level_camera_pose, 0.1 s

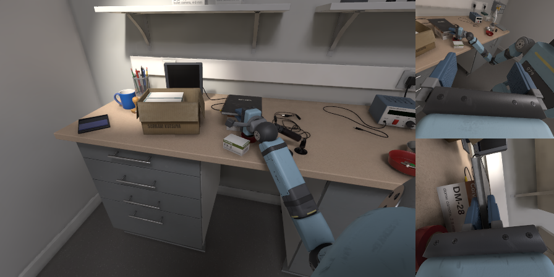R 133 325 715, -37 1 93, 0 -100 1, 14. L -344 51 245, 92 8 38, 39 -13 -91, 94. Camera 1411, 0 53 85, 100 0 0
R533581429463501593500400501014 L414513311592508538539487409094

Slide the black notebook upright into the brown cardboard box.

R532573428463502593500400502009
